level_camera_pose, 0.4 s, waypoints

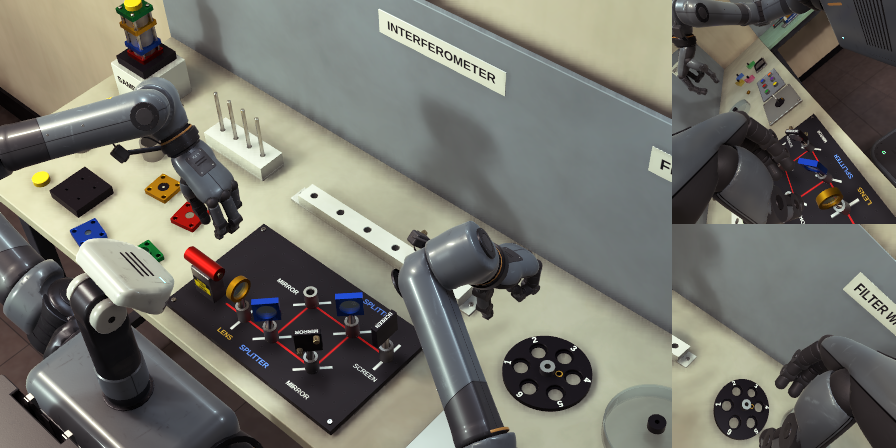R 146 1289 1044, 0 100 -1, 74 1 67, 45, tips 17 15 124, 26 75 125, 6 77 125, -13 40 67. L -302 1317 1253, 2 100 0, -73 2 68, 25, tips 17 -26 123, 25 -67 125, 6 -67 125, -13 -40 67. Base. Camera 2424, -6 73 68, 100 8 0
R536822511500600499574501567045t500500500i500500500m500500500r500500500 L424829563502600500427502568025t500500500i500500500m500500500r500500500 B500500500

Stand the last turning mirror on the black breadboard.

R526832538499600500577500564026t500509499i499490499m500490499r500500499 L422827566501600501427500568025m500500499
